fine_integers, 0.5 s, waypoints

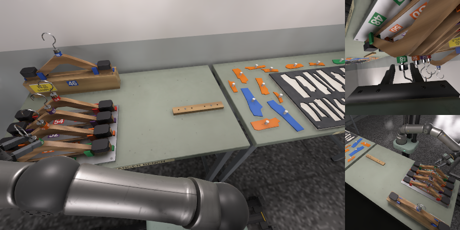R 333 568 162, 73 -55 -39, 62 78 6, 40. Base. Camera 7 138 626, 61 -10 -79, -16 -99 0
33260,56751,16220,6957,18686,-3753,3973,0,0,0

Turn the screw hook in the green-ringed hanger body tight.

29878,58726,19243,6288,19718,-3959,3973,-1,-7,0
